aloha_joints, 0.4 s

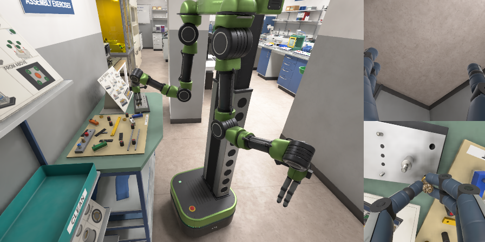R joints 23 -3 119 -31 -93 -131, 401 -416 79, -2 4 -100, -16 99 4, 2, tips 0 -9 145, 12 10 146, -12 11 146. L joints 100 0 110 -44 -108 -94, -59 576 49, -4 6 -100, -95 -33 2, 126, tips 0 75 145, 12 -74 147, -12 -74 147. Torso joints 673. Base. Camera 532 863 649, -31 -80 -51, -94 35 2
[1.744, -0.006, 1.923, -0.764, -1.879, -1.644, 1.00, 0.000, 0.075, 0.145, 0.012, -0.074, 0.147, -0.012, -0.074, 0.147, 0.407, -0.059, 2.084, -0.543, -1.626, -2.289, 0.02, 0.000, -0.009, 0.145, 0.012, 0.010, 0.146, -0.012, 0.011, 0.146, 0.673, 0.000, 0.000, 0.000]

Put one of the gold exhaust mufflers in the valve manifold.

[1.744, -0.006, 1.923, -0.764, -1.879, -1.644, 1.00, 0.000, 0.075, 0.145, 0.012, -0.074, 0.147, -0.012, -0.074, 0.147, 0.408, -0.062, 2.080, -0.542, -1.620, -2.286, 0.00, 0.000, 0.001, 0.140, 0.012, 0.001, 0.142, -0.012, 0.000, 0.141, 0.673, 0.000, 0.000, 0.000]
